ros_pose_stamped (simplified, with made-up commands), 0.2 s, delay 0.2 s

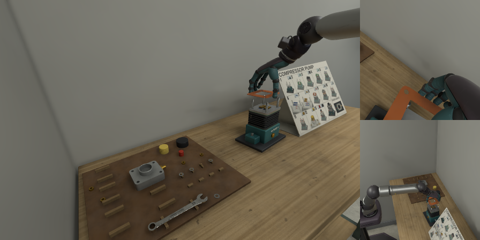R 618 -162 217, -1 12 -99, 99 11 0, 81, tips 15 -1 125, 21 95 126, 4 96 125, -13 94 121, -27 92 108. Base. Camera 183 429 417, 82 -42 -40, -48 -87 -9
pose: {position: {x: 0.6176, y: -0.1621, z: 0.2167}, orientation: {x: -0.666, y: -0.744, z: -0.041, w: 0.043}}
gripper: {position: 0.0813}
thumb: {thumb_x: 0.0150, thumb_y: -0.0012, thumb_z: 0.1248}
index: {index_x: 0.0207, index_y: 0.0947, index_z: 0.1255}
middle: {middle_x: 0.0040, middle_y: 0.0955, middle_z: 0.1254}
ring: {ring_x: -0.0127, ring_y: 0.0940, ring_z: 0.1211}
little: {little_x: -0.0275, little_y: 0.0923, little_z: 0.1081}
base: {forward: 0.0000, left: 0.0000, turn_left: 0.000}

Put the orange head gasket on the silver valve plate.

pose: {position: {x: 0.6194, y: -0.1820, z: 0.2192}, orientation: {x: -0.666, y: -0.744, z: -0.040, w: 0.043}}
gripper: {position: 0.0667}
thumb: {thumb_x: 0.0150, thumb_y: 0.0037, thumb_z: 0.1256}
index: {index_x: 0.0207, index_y: 0.0925, index_z: 0.1256}
middle: {middle_x: 0.0038, middle_y: 0.0954, middle_z: 0.1254}
ring: {ring_x: -0.0126, ring_y: 0.0919, ring_z: 0.1212}
little: {little_x: -0.0274, little_y: 0.0928, little_z: 0.1076}
base: {forward: 0.0000, left: 0.0002, turn_left: 0.000}
